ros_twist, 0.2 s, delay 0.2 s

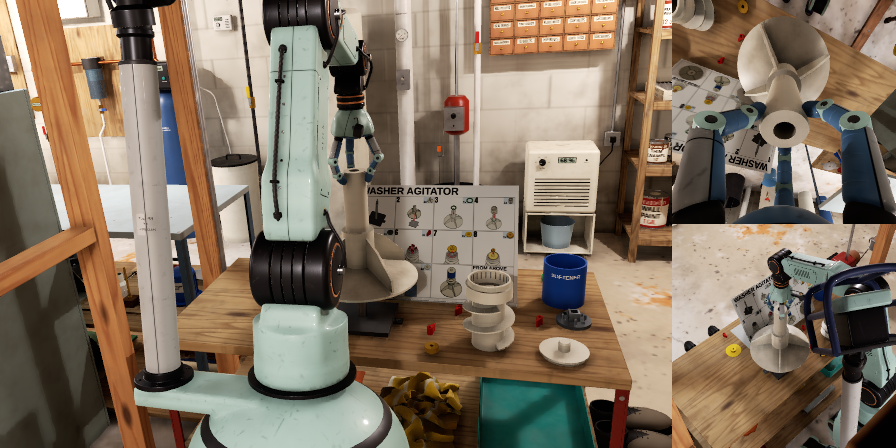R 430 24 1081, -1 1 -100, 13 99 0, 46, tips 0 -31 146, 28 15 146, -26 16 146. Base. Camera -765 -282 1409, 90 27 -33, 26 -96 -7

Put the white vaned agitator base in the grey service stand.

twist: {linear: {x: -0.001, y: 0.000, z: -0.164}, angular: {x: 0.00, y: 0.00, z: 0.00}}
gripper: {position: 0.031}
thumb: {thumb_x: 0.000, thumb_y: 0.000, thumb_z: 0.000}
index: {index_x: 0.000, index_y: 0.000, index_z: 0.000}
middle: {middle_x: 0.000, middle_y: 0.000, middle_z: 0.000}
cmd_vel: {linear: {x: 0.000, y: 0.000}, angular: {z: 0.00}}
